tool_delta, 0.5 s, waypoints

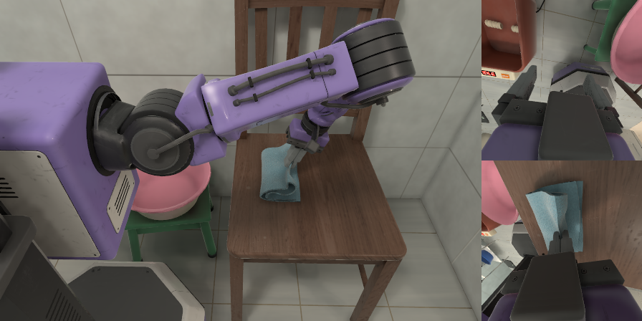R 131 633 658, -34 94 1, 94 34 -3, 5. L -571 667 688, 0 100 0, 100 0 -2, 94. Camera 1154, 0 69 72, 100 1 0

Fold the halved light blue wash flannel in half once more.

R498529512516500503495
